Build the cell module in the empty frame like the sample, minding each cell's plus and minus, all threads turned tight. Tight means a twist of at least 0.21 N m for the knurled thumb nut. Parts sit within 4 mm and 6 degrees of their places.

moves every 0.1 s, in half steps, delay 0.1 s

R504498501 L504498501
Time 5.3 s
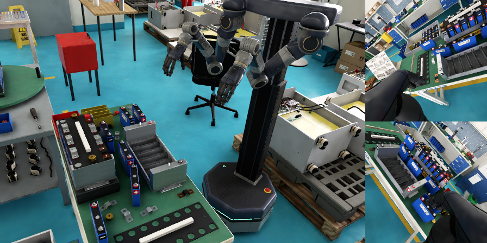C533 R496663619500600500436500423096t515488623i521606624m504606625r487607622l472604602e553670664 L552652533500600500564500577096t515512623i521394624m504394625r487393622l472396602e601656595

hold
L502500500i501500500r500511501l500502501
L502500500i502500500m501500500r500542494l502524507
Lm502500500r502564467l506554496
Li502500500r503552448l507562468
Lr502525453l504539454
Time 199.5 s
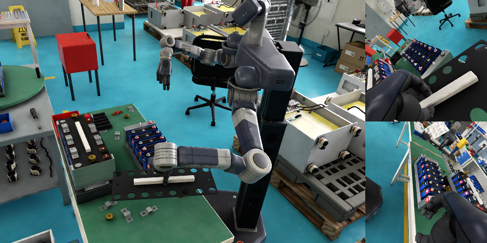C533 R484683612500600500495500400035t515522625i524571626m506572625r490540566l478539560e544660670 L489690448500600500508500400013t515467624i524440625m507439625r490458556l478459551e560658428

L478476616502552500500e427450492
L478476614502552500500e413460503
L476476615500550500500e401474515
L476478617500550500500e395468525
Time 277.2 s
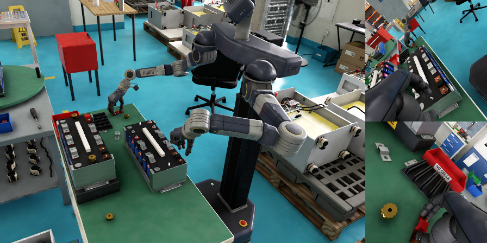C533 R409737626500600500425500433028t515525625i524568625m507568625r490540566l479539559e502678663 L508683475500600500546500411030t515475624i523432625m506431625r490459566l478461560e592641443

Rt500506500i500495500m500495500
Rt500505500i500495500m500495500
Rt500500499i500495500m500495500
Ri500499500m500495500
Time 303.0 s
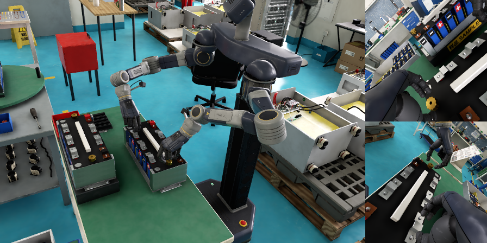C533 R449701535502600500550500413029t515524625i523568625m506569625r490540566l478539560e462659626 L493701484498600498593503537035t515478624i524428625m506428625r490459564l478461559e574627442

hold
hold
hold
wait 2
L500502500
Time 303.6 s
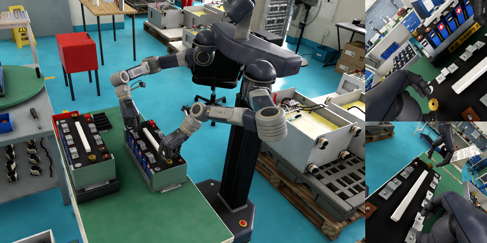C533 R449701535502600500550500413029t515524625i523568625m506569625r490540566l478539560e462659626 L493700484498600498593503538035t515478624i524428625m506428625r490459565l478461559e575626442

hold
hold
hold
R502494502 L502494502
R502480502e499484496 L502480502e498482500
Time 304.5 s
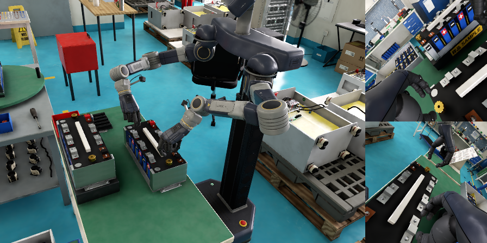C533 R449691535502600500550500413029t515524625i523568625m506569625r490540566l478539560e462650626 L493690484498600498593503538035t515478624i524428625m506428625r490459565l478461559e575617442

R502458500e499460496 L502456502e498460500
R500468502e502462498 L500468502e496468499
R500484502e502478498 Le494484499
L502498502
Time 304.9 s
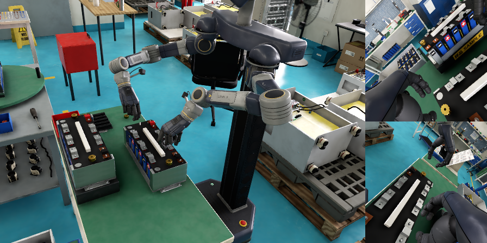C533 R449684535501600500550499413029t515524625i523568625m506569625r490540566l478539560e463643626 L493684484498600498593503538035t515478624i524428625m506428625r490459565l478461559e574610442

hold
hold
R502498502
R503500504t500497500i500504500m500503500
R496508521500504500500t500495500i500506500m500505500
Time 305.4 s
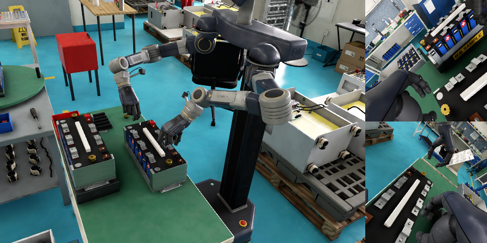C533 R449685535502600500550500413029t515524625i523568625m506569625r490540566l478539560e463643626 L493684484498600499593503538035t515478624i524428625m506428625r490459565l478461559e574610442

R489518545500508500500m500505500
R483530569500510500500
R478538586500512500500e533522563
R473542593500514500500e537518566
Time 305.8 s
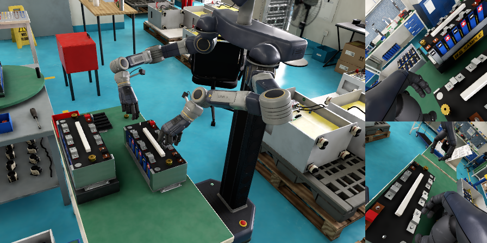C533 R445691549502600500543500410040t515520625i524574625m507574625r490540566l478539560e468648637 L493684484498600499593503538035t515478624i524428625m506428625r490459565l478461559e574610442

R473542593500516502500e543522561
R475542593500516502500e545524552
R475542593500514500500e544520546
R475542593500514500500e540516539
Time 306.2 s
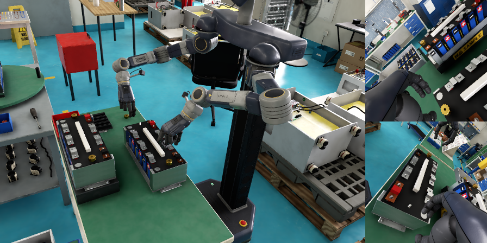C533 R439701570501600500532499405040t515519625i524574625m507574625r490540566l478539560e478653650 L493684484498600498593503537035t515478624i524428625m506428625r490459565l478461559e574610442

R475542591500516500500e540514535
R473542591502516502500
R475542593502514502500
R475542593500514500500
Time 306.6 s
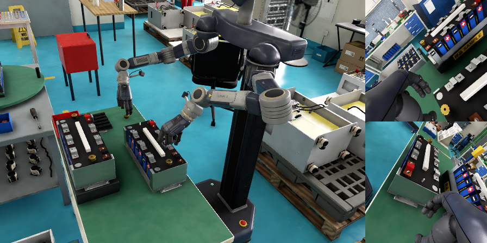C533 R433711590500600500521500402040t515519625i524574625m507574625r490540566l478539560e487656657 L493684484498600498593503538035t515478624i524428625m506428625r490459565l478461559e574610442

R475542591500516500500e523506516
R475546589502516502500e516502511
R478548584502514502500e511506504
R483548560500510500500e503510495
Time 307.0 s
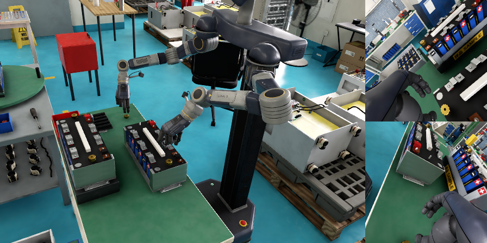C533 R427720608500600500510500401040t515519625i524574625m507574625r490540566l478539560e491657659 L493684484498600498593503538035t515478624i524428625m506428625r490459565l478461559e574610442

R491542534
R497524515500502502500
R501506504
hold
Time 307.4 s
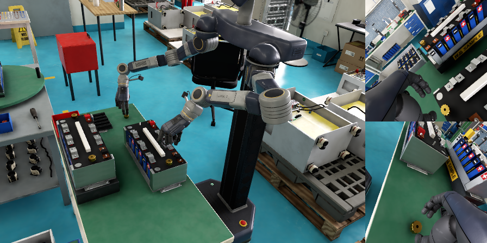C533 R425728615500600499507499400040t515519625i524574625m507574625r490540566l478539560e492659658 L493684484498600498593503538035t515478624i524428625m506428625r490459565l478461559e574610442

hold
hold
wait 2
R502498498
hold
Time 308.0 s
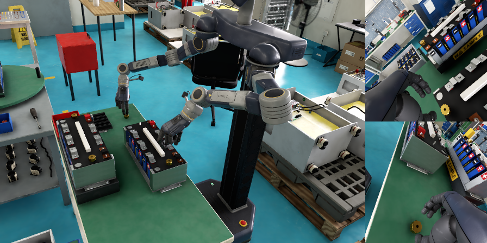C533 R425728615500600500507500400040t515519625i524574625m507574625r490540566l478539560e492660658 L493684484498600498593503538035t515478624i524428625m506428625r490459565l478461559e574610442

hold
hold
R502518500
R502536500502500500500
R502538498
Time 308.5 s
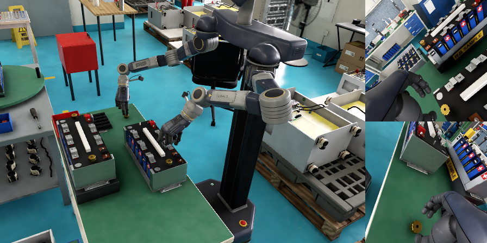C533 R425730615500600500507500400040t515519625i524574625m507574625r490540566l478539560e492661657 L493684484498600498593503538035t515478624i524428625m506428625r490459565l478461559e574610442

R502530498
R502516500
hold
hold
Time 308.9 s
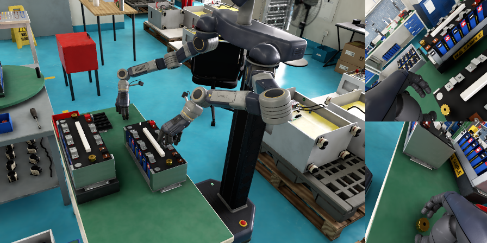C533 R425736614500600501507501400040t515519625i524574625m507574625r490540566l478539560e491662655 L493684484498600498593503538035t515478624i524428625m506428625r490459565l478461559e574610442

R504498499t500507500i500496500m500495500
hold
R502500500t500507500i500496500m500495500
Rt500506500i500496500m500495500
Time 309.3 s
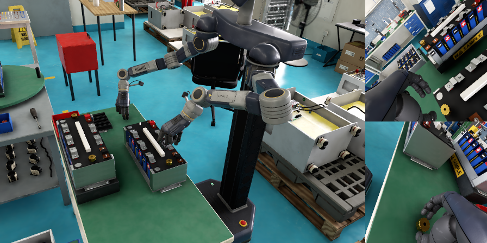C533 R425736614500600501507501400030t515525625i524571625m507570625r490540566l478539560e491662655 L493684484498600498593503538035t515478624i524428625m506428625r490459565l478461559e574610442

R502498500t500505500i500496500m500495500
Rt500505500i500496500m500495500
Rt500500499i500496500m500499499
Ri500495500m500500499
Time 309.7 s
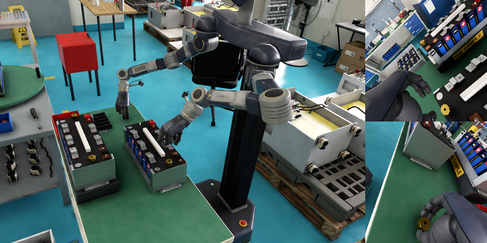C533 R425736614500600501507501400023t515528625i524567625m507566626r490540566l478539560e491662655 L493684484498600498593503538035t515478624i524428625m506428625r490459565l478461559e574610442

Rt501508498i500498500m500496499l501500499
Rt502519495i499495498m499491497r500501498l501501498
Rt502523494i499494498m499490497r500500497l501500497
Rt502520494i499492497l501500497
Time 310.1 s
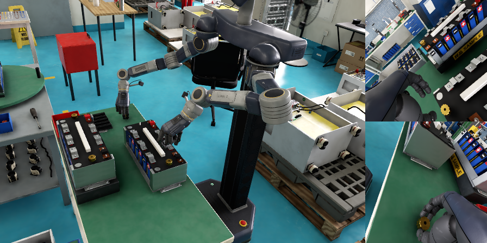C533 R425736614500600501507501400021t515530624i524566625m506566625r490540565l479539559e491662655 L493684484498600498593503538035t515478624i524428625m506428625r490459565l478461559e574610442

R502494500t501518494m500490496r500500497l501500497
R502478500r500500497
R502458500t501518494m500489496l500500498e501482516
R502448502t500519494i498491498r500500497l500500498
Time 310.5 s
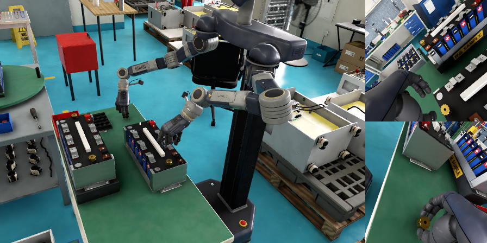C533 R425732614500600501507501400020t516531624i524566625m506566625r490540561l479539555e491661657 L493684484498600498593503538035t515478624i524428625m506428625r490459565l478461559e574610442

R502450502t501520493i498490497m500488495l500500498
R502468500t501523492i498489497m500488495r500501497l500501498
R502488500t501525491i498488497m500487495l500501498
hold
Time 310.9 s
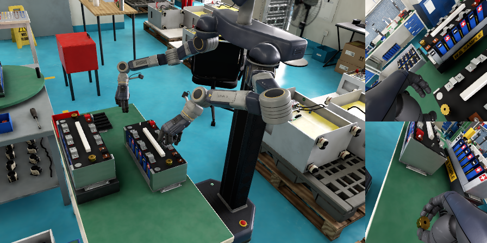C533 R425725614500600501507501400019t515531624i524566625m506565625r490540558l479540553e492659659 L493684484498600498593503538035t515478624i524428625m506428625r490459565l478461559e574610442

Rr499501499l500501499
R502494500
R504474499
R505452495500498500500t502524491i498488496m500486494r500501499l500501499
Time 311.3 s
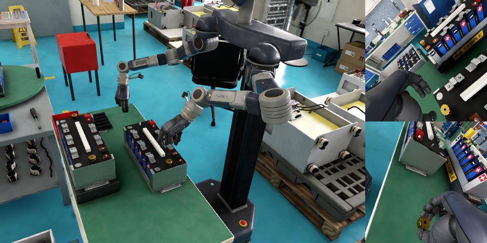C533 R425724614500600501507501400019t515531624i524566625m506565625r490541557l478541552e492658659 L493684484498600498593503538035t515478624i524428625m506428625r490459565l478461559e574610442

R514434477500494500500e497478515
R524428455498490500500e494478513
R534440434498484498500e488486502
R539456421500480498500e482492493
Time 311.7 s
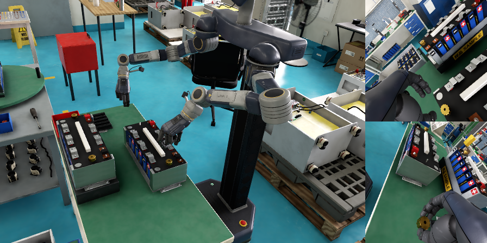C533 R430709605500600500515500401019t515531624i524565625m507565625r490542556l478542551e492654662 L493684484498600498593503538035t515478624i524428625m506428625r490459565l478461559e574610442

R544468414500478500500e479498486
R546476411498478500500e478500480
R546478411498478498500e473500475
R544478412498478498500e468498470
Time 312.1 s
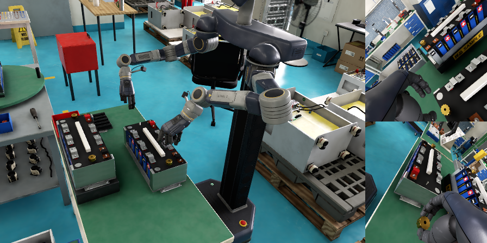C533 R439703586501600500531499405019t515531624i524565625m507565625r490542556l478542551e486654658 L493684484498600498593503538035t515478624i524428625m506428625r490459565l478461559e574610442

R544478412498478500500e464498464
R544480414498478500500e462496461
R543484418498480498500e461496457
R538492425498482498500e467500456 L502498500
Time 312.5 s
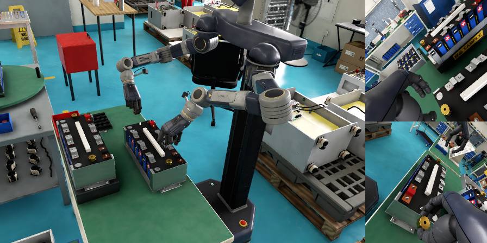C533 R449699566501600499547498411019t515531624i524565625m507565625r490542556l478542551e478653650 L493684484498600498593503538035t515478624i524428625m506428625r490459565l478461559e574610442

R526506446498486500500e479504463
R517516470498492500500
R510512490
R504504499
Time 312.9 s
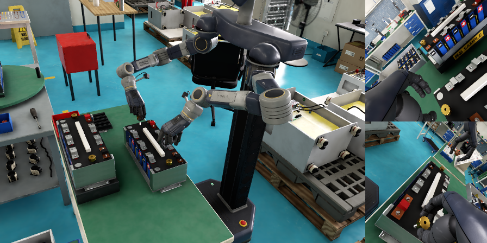C533 R453701558502600498553497415019t515531624i524565625m507565625r490542556l478542551e476654644 L493684484498600499593503538035t515478624i524428625m506428625r490459565l478461559e574610442

hold
hold
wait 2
R502502502500504500500
R502504502500508502500
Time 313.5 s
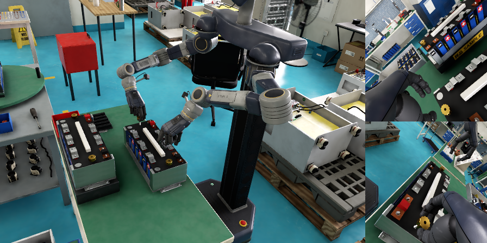C533 R453701558502600498552497415019t515531624i524565625m507565625r490542556l478542551e476654644 L493684484498600499593503538035t515478624i524428625m506428625r490459565l478461559e574610442

R502510502500506502500
R502516502
R502518502
R502516502
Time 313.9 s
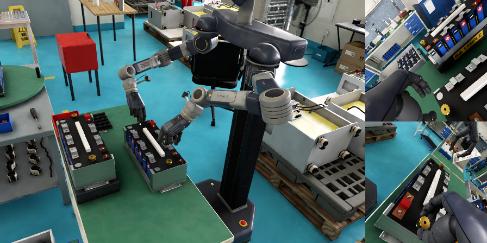C533 R453705558501600498549498413019t515531624i524565625m507565625r490542556l478542551e477656645 L493684484498600498593503538035t515478624i524428625m506428625r490459565l478461559e574610442

R502510502
hold
R502498502
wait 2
Le508538498
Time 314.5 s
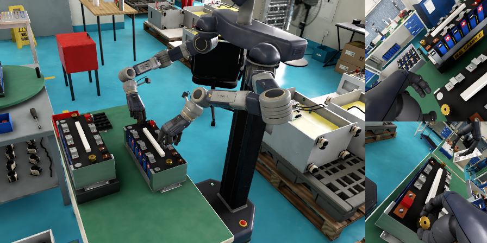C533 R453707558501600498549498413019t515531624i524565625m507565625r490542556l478542551e478657645 L493684484498600499593503538035t515478624i524428625m506428625r490459565l478461559e574610442

Le518576498
Le521586502
Le520584506
Le517588513
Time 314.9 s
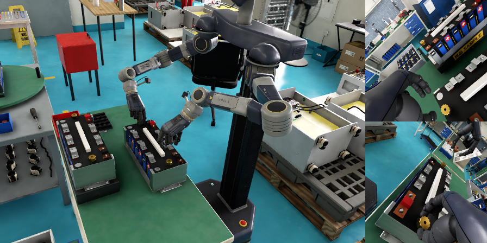C533 R453707558501600498549498413019t515531624i524565625m507565625r490542556l478542551e478657645 L493684484498600499593503538035t515478624i524428625m506428625r490459565l478461559e579627443

Le512590520
Le509588527
Le506584531
Rt503523492m499485493r500501499 Le503580536
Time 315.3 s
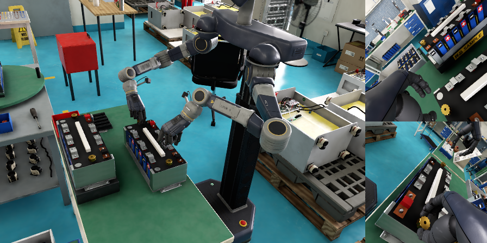C533 R453707558501600498549498413019t515531624i524565625m507565625r490542556l478542551e478657645 L493684484498600499593503538035t515478624i524428625m506428625r490459565l478461559e582647448

Le502578540
Le499574545
Le496570550
Le492566555
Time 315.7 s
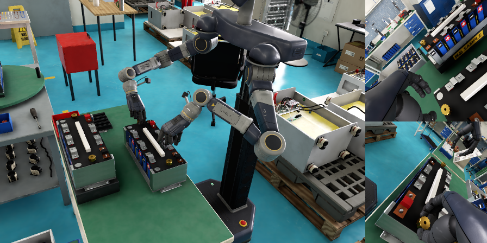C533 R453707558501600498549498413019t515531624i524565625m506565625r490543556l478542551e478657645 L493684484498600499593503538035t515478624i524428625m506428625r490459565l478461559e582664458

Le491562557
Le489556557
Le491534538
hold
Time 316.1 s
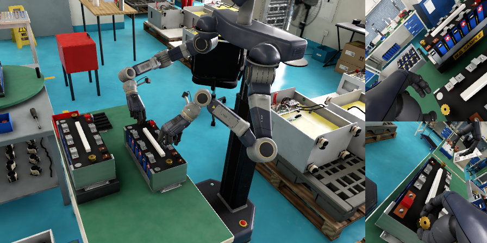C533 R453707558501600498549498413019t515531624i524565625m506565625r490543556l478542551e478657645 L493684484498600499593502538035t515478624i524428625m506428625r490459565l478461559e581675470

hold
L502516502t500503500i500498500m501498500
L500534502
L500548500500500498500i500498500
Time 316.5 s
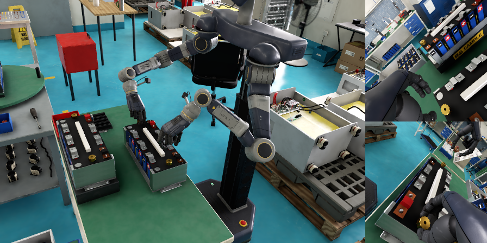C533 R453707558501600498549498413019t515531624i524565625m506565625r490543556l478542551e478657645 L493685484498600499593503537036t515478624i524428625m506427625r490459565l478461559e582676471

L500558500502500498500m500499500
L502552502502500498500
L502536502
L502518502
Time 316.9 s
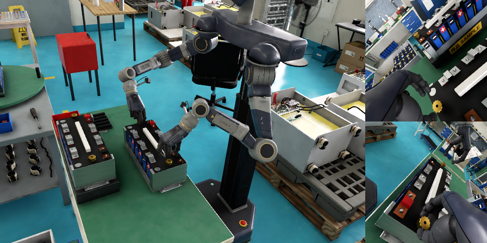C533 R453707558501600498549498413019t515531624i524565625m506565625r490543556l478542551e478657645 L493698484500600499593500537040t515481624i524426625m507426625r490459566l478461559e587681478

hold
hold
hold
L502514500502500500500t501498500i500501500m500502499
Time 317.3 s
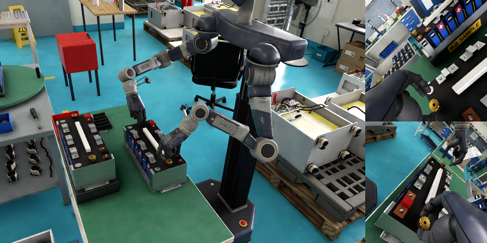C533 R453707558501600498549498413019t515531624i524565625m506565625r490543556l478542551e478657645 L493699484500600499593501537040t515481624i524426625m507425625r490459566l478461559e588681479

L502530498t501490499i499505500m500505499r500500499l501500499e509502506
L502534500t501498500i500501500m500501500r500500501l501500500
L502528502t501489498i499505499m500505499r500500499l501500499
L502514502t500503500i501500500m500499500r500500501l500500501
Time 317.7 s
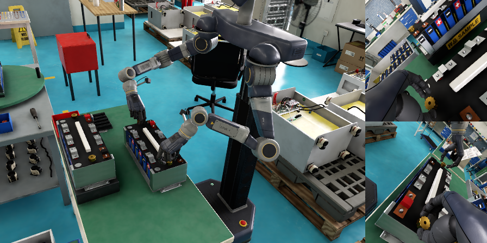C533 R453707558501600498549498413019t515531624i524565625m506565625r490543556l478542551e478657645 L493706484500600500593500538032t516475624i523429625m507429625r490459566l479461559e590682481

Lt500494499i500504499m500504499r500500499l500500499
Lt499504501i500499501m500499501r500500501l500500501
hold
Rt502521493i498490496m499487494 Li500502501m500502501
R500498502500502500500t501517495i498491497m499488495 Li500505500m500505500
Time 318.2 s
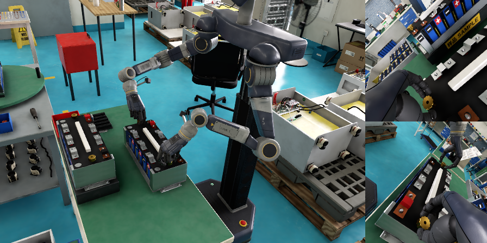C533 R453707558501600498549498413019t515531624i524565625m506565625r490543556l478542551e478657645 L493707484500600500593500537032t515477624i523430626m507430625r490459566l479461560e591682481

Rt501514496i499493498m500490496 Li500506500
R500498502500502500500t501513496 L502500500500502500500t500499500i500501500m500501500
Lt501491499i500503499m500503499r500500499l500500499
R502498502500502500500 Lt502481495i499508497m499507497r500500497l500500497
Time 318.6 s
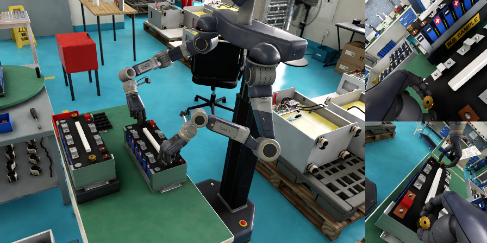C533 R453707558501600498548498412020t515531624i524566625m506565625r490543556l478542551e478657645 L493707484500600500593500537026t515475624i523435625m507434625r490459566l479461560e591682481

R502498502500504500500t500513497i498493498 L502498502500504500500t503472491i498514496m499512495
R502498502500516500500 L502498502500522500500t502475492i498512496r499500497
R500498502500532500500e518504521 L500498502500544500500r499500497l501499498
R500498502500554500500 L502498502500570500500t502474491i498514495m500510496l501499498
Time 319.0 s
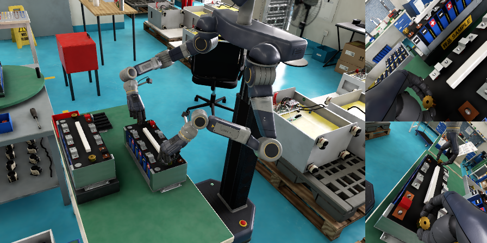C533 R453706558501600498536498407020t515530625i523566625m506565625r490543556l478542551e480658647 L493707484501600500598499520020t516471624i523436625m506437624r490459562l479460556e592679476

R500500502502572498500t501512496i499494498m500491496 L502500502500594500500r500500497l501499498
R500498502500580498500t501511497i499495499m500492497 L502500502500602500500l500500498
R500498502500582500500t501510497m500493497 L502500502500604500500t502476491i499513496r500499497l500500498
R500500502502580498500t500512497i499494499m499492497 L502500502500604502500t502478492m500509496l500500498
